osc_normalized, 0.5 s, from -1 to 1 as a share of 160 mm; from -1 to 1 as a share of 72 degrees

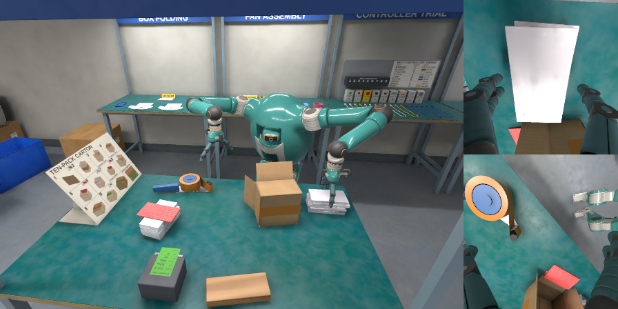R 505 -115 167, 0 0 -100, -98 18 0, 126, tips 0 -101 127, 12 100 130, -12 99 130. L 380 440 75, 0 -1 -100, 89 46 0, 120, tips 0 69 146, 12 -68 147, -12 -68 147. Base. Camera 1373 611 765, -72 -52 -46, -58 81 -1

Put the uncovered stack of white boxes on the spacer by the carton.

[0.000, 0.000, 0.000, 0.000, 0.000, 0.000, -1.00, 0.000, 0.000, 0.000, 0.000, 0.000, 0.000, 0.000, 0.000, 0.000, 0.001, 0.000, -0.309, 0.000, 0.000, 0.000, -0.90, 0.000, 0.000, 0.000, 0.000, 0.000, 0.000, 0.000, 0.000, 0.000, 0.000, 0.000, 0.000]
